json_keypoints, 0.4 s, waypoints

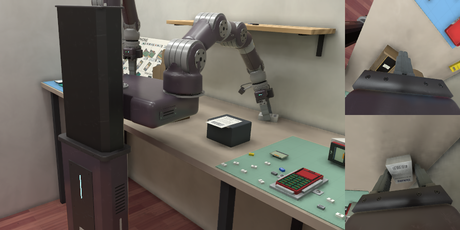R 615 -223 869, 12 -32 -94, 94 34 0, 64. L 328 337 1011, 1 -1 -100, 94 35 0, 0. Base. Camera -730 -822 1306, 72 62 -30, 66 -75 2
{"right": {"points": [600.4, -185.0, 981.8, 575.2, -237.1, 868.7, 653.9, -209.0, 869.1]}, "left": {"points": [327.7, 337.4, 1130.8, 337.8, 340.1, 1010.8, 319.1, 333.2, 1010.8]}, "base": [0.0, 0.0, 0.000]}

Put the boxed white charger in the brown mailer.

{"right": {"points": [600.5, -185.3, 980.0, 578.7, -236.7, 866.9, 651.7, -210.3, 867.5]}, "left": {"points": [327.7, 338.2, 1130.4, 340.3, 341.7, 1010.5, 317.1, 333.0, 1010.4]}, "base": [0.1, -0.2, 0.000]}
